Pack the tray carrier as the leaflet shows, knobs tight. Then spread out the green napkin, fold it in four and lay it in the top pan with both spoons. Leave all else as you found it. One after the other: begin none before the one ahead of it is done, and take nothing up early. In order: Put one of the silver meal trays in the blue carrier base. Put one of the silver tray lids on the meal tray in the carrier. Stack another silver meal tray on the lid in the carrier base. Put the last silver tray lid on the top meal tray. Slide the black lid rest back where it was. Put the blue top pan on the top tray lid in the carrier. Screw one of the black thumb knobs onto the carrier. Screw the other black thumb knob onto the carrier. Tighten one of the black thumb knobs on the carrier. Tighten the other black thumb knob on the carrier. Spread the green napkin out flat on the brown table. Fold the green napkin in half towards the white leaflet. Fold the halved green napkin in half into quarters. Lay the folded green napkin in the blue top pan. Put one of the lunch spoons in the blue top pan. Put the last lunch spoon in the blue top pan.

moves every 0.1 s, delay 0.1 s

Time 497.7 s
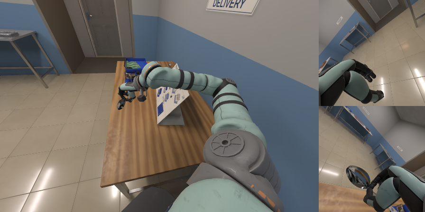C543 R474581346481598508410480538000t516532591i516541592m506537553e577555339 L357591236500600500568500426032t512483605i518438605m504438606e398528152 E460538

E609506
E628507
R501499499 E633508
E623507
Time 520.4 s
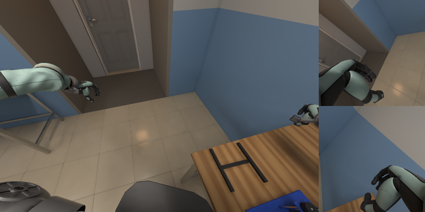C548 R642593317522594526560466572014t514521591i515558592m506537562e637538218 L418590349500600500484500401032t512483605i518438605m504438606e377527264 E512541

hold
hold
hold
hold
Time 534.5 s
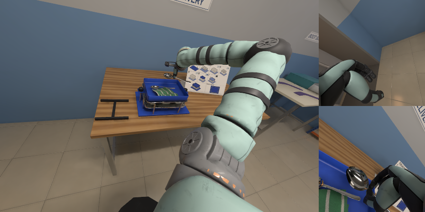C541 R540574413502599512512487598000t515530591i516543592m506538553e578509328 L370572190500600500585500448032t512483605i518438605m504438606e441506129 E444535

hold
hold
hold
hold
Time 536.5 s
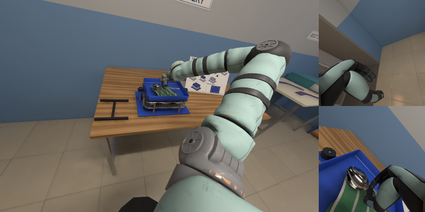C541 R524589399497599512475488596000t515531591i516543592m506538553e579511327 L370572189500600500585500448032t512483605i518438605m504438606e441506128 E444535

R500509498t501505496i501498499
R500504499m500499501
R501500499i500497499m500499502
R501499499
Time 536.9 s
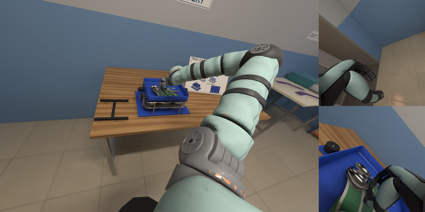C541 R524593399496599512475487596000t515530590i516544592m506537553e578513329 L370572189500600500585500448032t512483605i518438605m504438606e441506128 E444535

hold
hold
hold
Rt500503499i501497498
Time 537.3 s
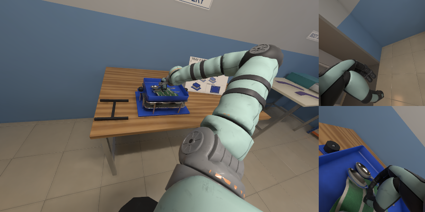C541 R524593399496599512475487596000t515531590i516544593m506537555e578513329 L370572189500600500585500448032t512483605i518438605m504438606e441506128 E444535

Rt500501500i500499500
Rt500499500i500501500
Rt500498500
Rt500497500i500502500
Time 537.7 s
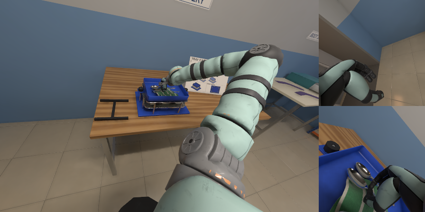C541 R524593399496599512475487596000t515531590i516545593m506537555e578513329 L370572189500600500585500448032t512483605i518438605m504438606e441506128 E444535

Rt500497500i499503500
Rt499492500i498510499m500500503
Rt499491501i499512499m500500505
Rt499494500i499509499m500500505
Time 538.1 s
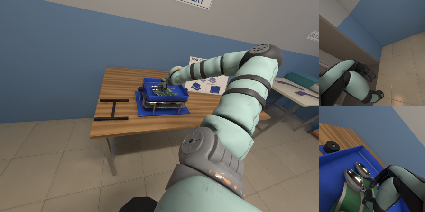C541 R524593399496599512475487596007t515525590i515551592m506537556e578513329 L370572189500600500585500448032t512483605i518438605m504438606e441506128 E444535

Rm500500504
R501497499
R501493499m499500502
R501487499t500497501i500503500
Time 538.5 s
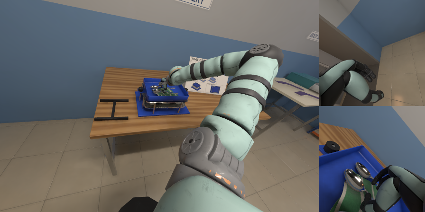C541 R524593399496599512475487596014t514521590i514558592m506537561e578512328 L370572189500600500585500448032t512483605i518438605m504438606e441506128 E444535

R501482499t499491501i499508500m500500501
R500478499t499488502i499513502
R500472499t499485508i499516509
R500465499t499485512i499518513e503490489
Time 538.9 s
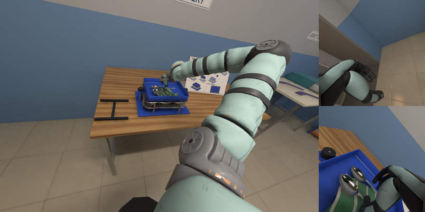C541 R524585399497599512475487596029t513511592i513568593m505537562e578508325 L370572189500600500585500448032t512483605i518438605m504438606e441506128 E444535

R498458496500498500500t500482510i500516509
R494456492500494500500t501486504i501510502
R486468485500489500500t500492500i501504499
R479483480500485500500
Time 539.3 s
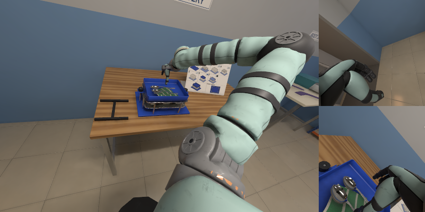C541 R521568396496599512469487594058t514492603i513587604m505537562e581504318 L370572189500600500585500448032t512483605i518438605m504438606e440506128 E444535

R476492478500483501500t499498500
R476496477501482501500
R477497477501483501500
R477497477500483501500
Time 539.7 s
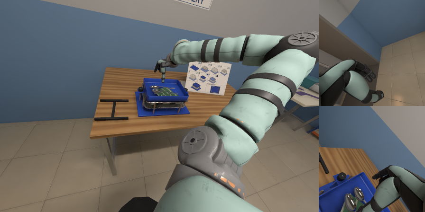C541 R511565387493599512446486583060t513489603i513585605m505537562e583505318 L370572189500600500585500448032t512483605i518438605m504438606e440506128 E444535

R476497477500482501500
R476497477500482501500
R476497477500483501500
R477497477500483501500
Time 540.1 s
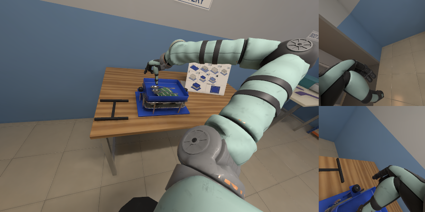C541 R500564376489599510426485566059t513489603i513585605m505537562e584509321 L370572189500600500585500448032t512483605i518438605m504438606e440506128 E444535

R479498479501484501500
R481498481501486501500
R486497486500490501500
R492498492499494501500
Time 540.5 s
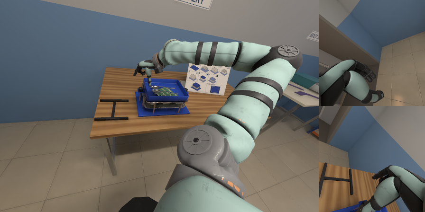C541 R490564368486599508413484547059t513489603i513585605m505537562e583512324 L370572189500600500585500448032t512483605i518438605m504438606e440506128 E444535

R497499496500497500500
R500498498500499500500
R501498499
hold
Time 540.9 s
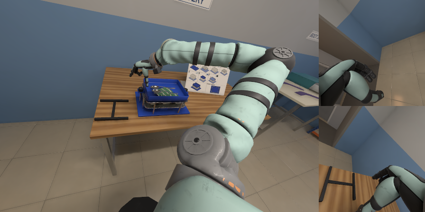C541 R489563366485599507411484544059t513489603i513585605m505537562e583513325 L370572189500600500585500448032t512483605i518438605m504438606e440506128 E444535

hold
R498497496
R494495490
R488493482
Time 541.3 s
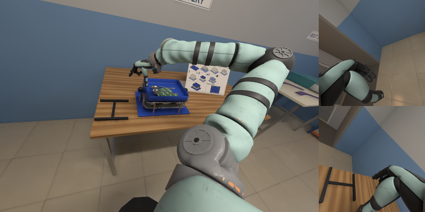C541 R487563364485599507412484544059t513489603i513585605m505537562e583513325 L370572189500600500585500448032t512483605i518438605m504438606e440506128 E444535

R481490475e493505509
R476487468e490510515
R474486465
R475487467
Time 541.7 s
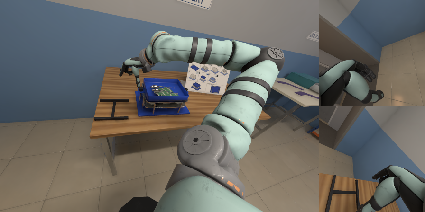C541 R478558351486599507412484544059t513489603i513585605m505537562e579516331 L370571189500600500585500448032t512483605i518438605m504438606e441506128 E444535

R479489472
R486492480
R492494488
R497496494
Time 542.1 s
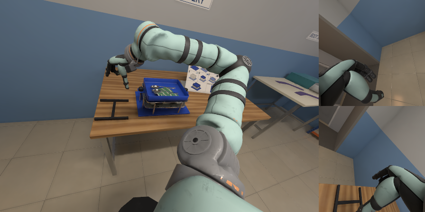C541 R471554342485599507412484544059t513489603i513585605m505537562e571525341 L370572189500600500585500448032t512483605i518438605m504438606e441505128 E444535

hold
hold
hold
hold
hold
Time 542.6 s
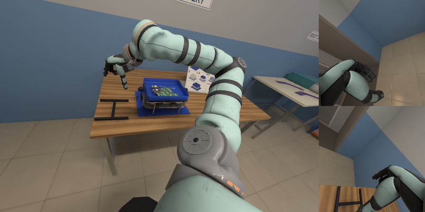C541 R470554342485599507412484544059t513489603i513585605m505537562e570526341 L370572189500600500585500448032t512483605i518438605m504438606e441506128 E444535

R501499500
R502499500
R502499500
hold
hold
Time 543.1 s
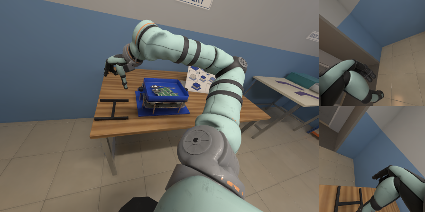C541 R470554342485599507412484544059t513489603i513585605m505537562e570526341 L370572189500600500585500448032t512483605i518438605m504438606e441506128 E444535

hold
hold
hold
hold
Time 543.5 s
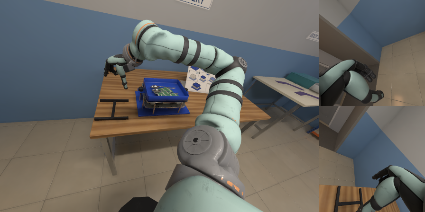C541 R470554342485599507412484544059t513489603i513585605m505537562e570526341 L370572189500600500585500448032t512483605i518438605m504438606e441506128 E444535

hold
hold
hold
hold
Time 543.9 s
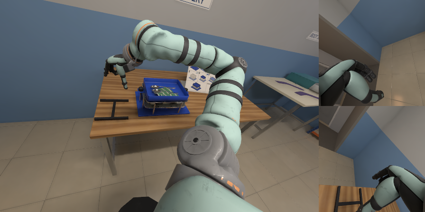C541 R470554342485599507412484544059t513489603i513585605m505537562e570526341 L370572189500600500585500448032t512483605i518438605m504438606e441506128 E444535

done
